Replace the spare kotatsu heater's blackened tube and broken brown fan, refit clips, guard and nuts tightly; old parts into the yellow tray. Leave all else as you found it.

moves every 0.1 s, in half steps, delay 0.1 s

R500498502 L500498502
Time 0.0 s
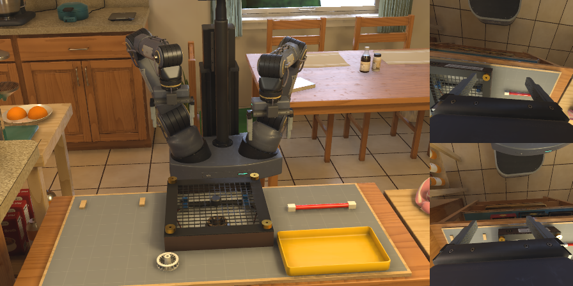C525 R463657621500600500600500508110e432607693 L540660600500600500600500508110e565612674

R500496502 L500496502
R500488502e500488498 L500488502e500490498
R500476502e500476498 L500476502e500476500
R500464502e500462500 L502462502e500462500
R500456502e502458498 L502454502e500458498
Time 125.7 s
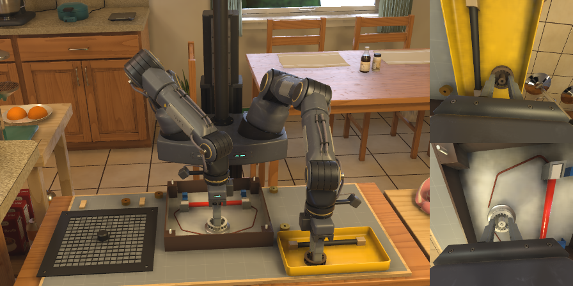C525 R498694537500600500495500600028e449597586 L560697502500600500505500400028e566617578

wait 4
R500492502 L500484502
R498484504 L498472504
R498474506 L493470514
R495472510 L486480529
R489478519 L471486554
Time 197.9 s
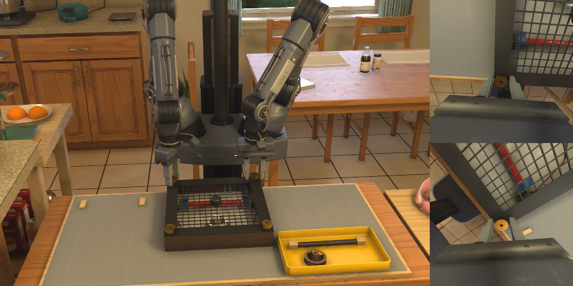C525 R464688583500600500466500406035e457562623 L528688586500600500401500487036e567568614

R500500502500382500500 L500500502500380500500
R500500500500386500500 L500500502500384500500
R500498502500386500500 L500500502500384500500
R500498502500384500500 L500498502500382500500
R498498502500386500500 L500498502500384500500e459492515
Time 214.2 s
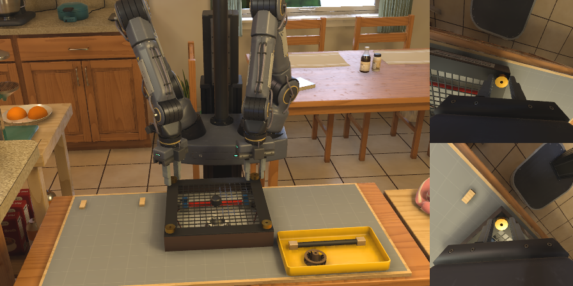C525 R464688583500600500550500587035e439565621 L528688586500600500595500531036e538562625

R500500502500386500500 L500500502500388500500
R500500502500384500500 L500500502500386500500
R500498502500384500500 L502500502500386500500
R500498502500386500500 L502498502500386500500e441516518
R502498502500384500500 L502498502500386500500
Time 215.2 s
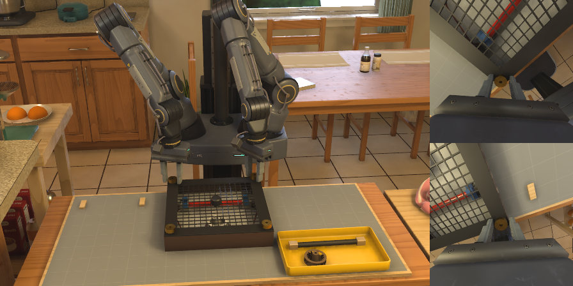C525 R464688583500600500402500522035e424571617 L528688586500600500426500568036e510570635

R502498500500500500465 L500500502500394500465
L500500502500432500500
L502498500500474500500
L502498502500496500500
hold
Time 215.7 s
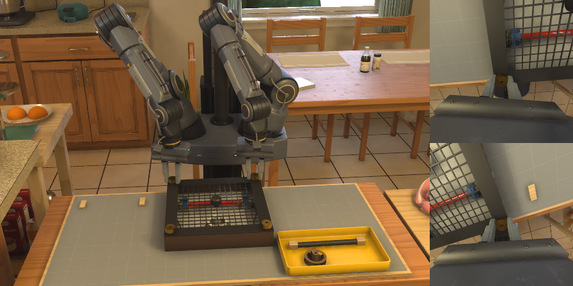C525 R464688583500600500402500521025e424571617 L528688586500600500401500513025e501576637

hold
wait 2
R500498502500548500500 L500498502500548500500
R500498502500596500500 L500500502500594500500
R500498502500618500500 L500498502500612500500
R502498502500622500500 L500498502500618500500e553470485
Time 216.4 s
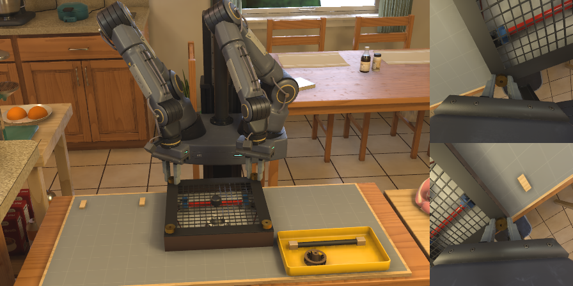C525 R464688583500600500420500560025e426570618 L528688586500600500414500551025e505573636

R502498502500622502500 L498498502500618500500
R502498502500618502500 L498498502500616502500
R502498502500618502500 L498498502500616502500
R502498502500620500500 L498498502500618502500
R502498502500618500500 L498498502500616502500
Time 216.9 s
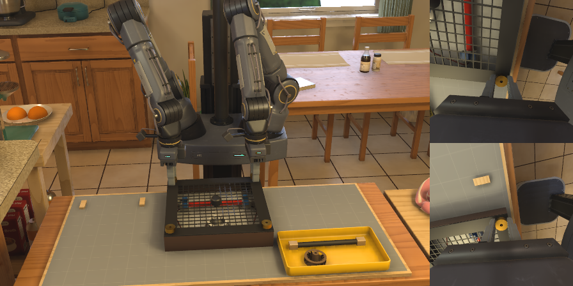C525 R464688583500600500507500600025e434567619 L528688586500600500491500600025e519566632

R502498500500620500500e542488505 L498498502500618502500
R502498500500622500500 L498498504500618502500
R502498500500622502500 L498498504500618500500
R502500500500620502500 L498498504500618500500
R502500500500618500500 L498498504502616500500
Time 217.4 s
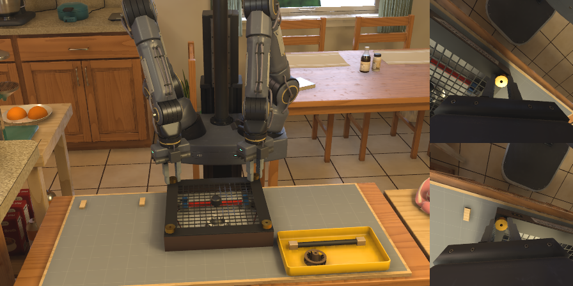C525 R464688583500600500595500531025e444564621 L528688586500600499587500550025e533563627

R500500500498618500500 L498498504502616500500
R500500500498618500500 L498498504502616500500
R500500500500618502500 L500498504500616500500
R500500500500618502500 L500498504500616500500e539504485
R500500500500618502500 L500498504500616500500
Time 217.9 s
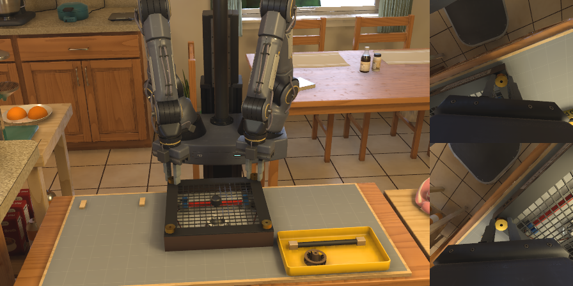C525 R464688583500600500572500431025e454563623 L528688586500600500587500451025e545562623

R498500500500620502500 L500498504500616500500
R498500500500622502500 L500498504500618500500
R498500500500620502500 L500498502500618500500
R498500502500618502500 L500498502500616500500
R498500502500618502500 L500498502500618500500
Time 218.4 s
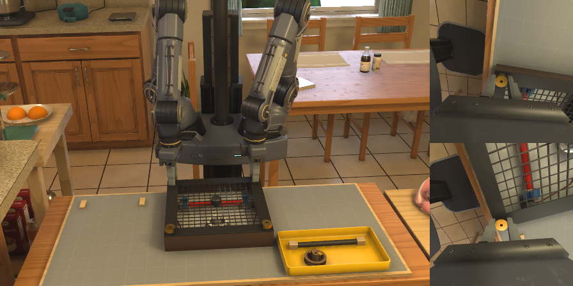C525 R464688583501600500473500404025e467563624 L528689586500600500501500400025e555564619

R498498502500602502500 L500498502500614500500
R498498502500582502500 L500498502500614500500
R500498502502562502500 L500498502500614500500e527510488
R500498502500546500500 L500498502500614500500
R500498502500526500500 L500498500500600500500
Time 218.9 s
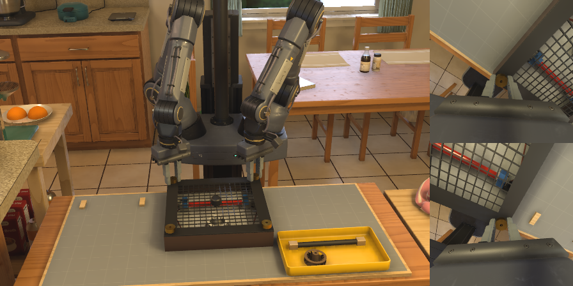C525 R464688583500600500414500449025e479565626 L528689586500600500414500449025e564567615

R500498502500510500500 L500498500500580500500
L500498500498564500500
L500498500498546500500
L500498500500528500500
hold
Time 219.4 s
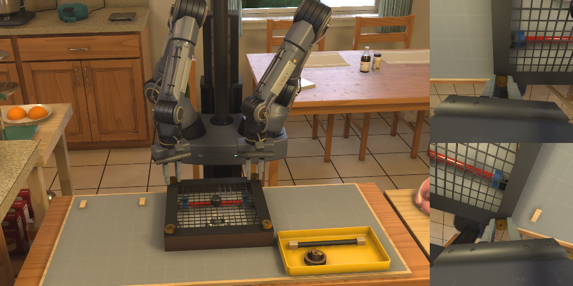C525 R464688583500600500411500455025e480566626 L528689586500600500400500506025e570569613

hold
hold
R500498502500518500500
R500498502500532500500
R500498502500534500500
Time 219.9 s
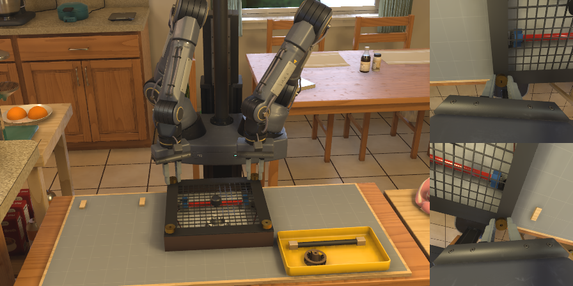C525 R464688583500600500408500462025e481566626 L528689586500600501400500508025e570569613

R500498502500528500500
R500498504500518500500 L500498500498500500500
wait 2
R500500502500502500500
R502500502500500500513 L500500502500500500513
hold
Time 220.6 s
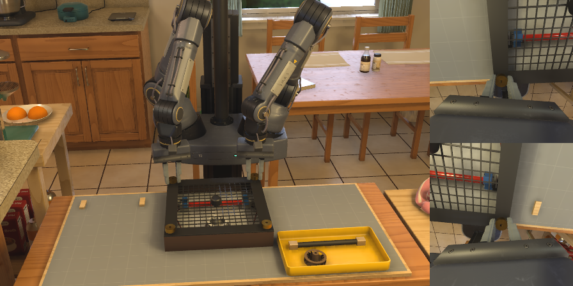C525 R464688583500600500403500475025e484567626 L528689586500600500400500508025e570569613

hold
hold
hold
hold
hold
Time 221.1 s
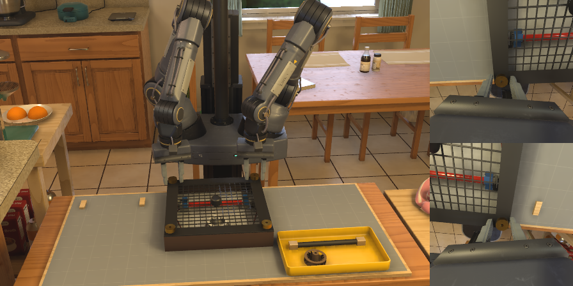C525 R464689583500600500403500475038e484567626 L528689586500600501400500508038e570569612

hold
hold
hold
R498498502
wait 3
R498484502 L500484502
R498468502500498500540 L502468502500498500540
R492452505500488500540 L506452504500490500540
R480444507500474500540 L517442509500476500540
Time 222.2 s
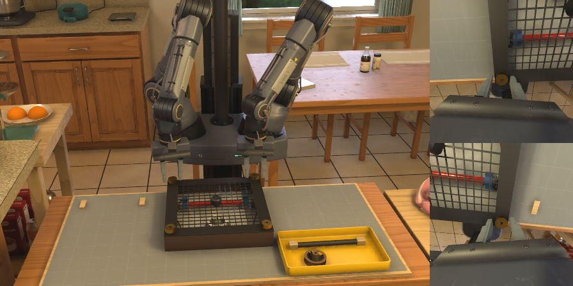C525 R464685583500600500403500475038e483566629 L528686586500600501400500508038e571568615

R457432513500446500540 L539432516500446500540
R439426518500422500540 L558426524500422500540
R435430520500416500540 L560430524500416500500
R445444518500426500535 L552442523500426498500
R463466512500450502500 L535464514500448498500
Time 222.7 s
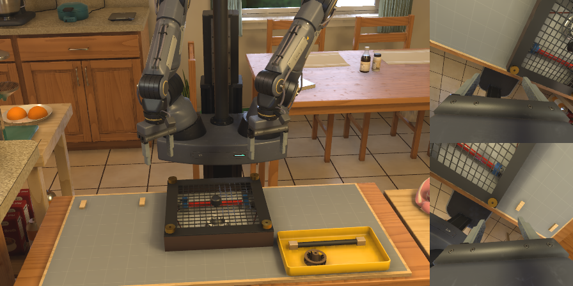C525 R452668586500600499428500430079e466557643 L539668590499600500409499458100e579561637

R474480508500468502500 L523480509500468500500
L512492505500486500500
R496498502500496500500
R500500502
L498500502
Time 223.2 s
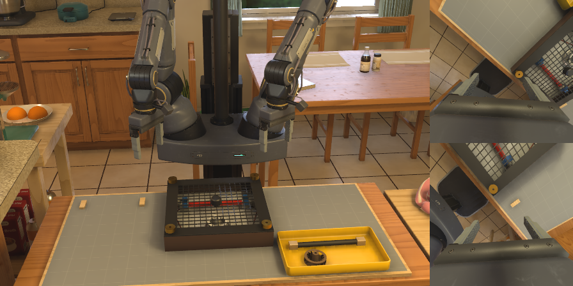C525 R447663588500600499449500414100e457555648 L544663592500600500424500435100e581559645

hold
hold
hold
hold
hold
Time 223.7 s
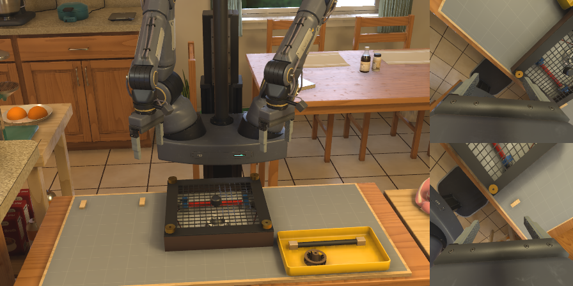C525 R447663588500600500449500414100e457555648 L544663593500600500424500435100e581559645

hold
hold
hold
hold
hold
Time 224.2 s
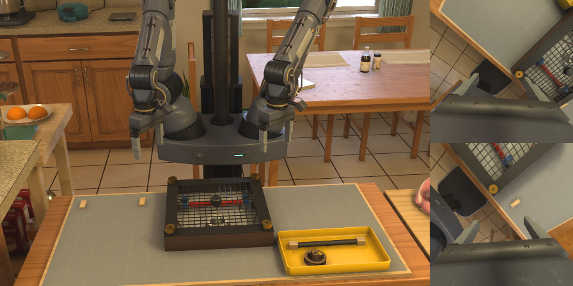C525 R447663588500600500449500414100e457555648 L544663593500600500424500435100e581559645

done
